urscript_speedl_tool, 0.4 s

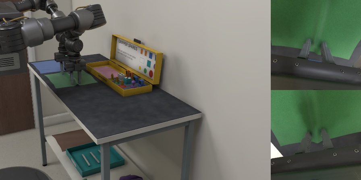R -314 623 1699, 0 100 0, 88 0 47, 29. L -404 623 1870, 0 100 0, -88 0 -47, 28. Base. Camera 1436, 1 36 93, 100 -2 0

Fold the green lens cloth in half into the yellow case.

speedl(in_tool([0.000, 0.000, 0.000, 0.00, 0.01, 0.02]), a=5) # right
rq_move(205) # right
speedl(in_tool([0.000, 0.000, 0.000, -0.02, -0.01, 0.00]), a=5) # left
rq_move(205) # left
set_base([0.000, 0.000, 0.000])
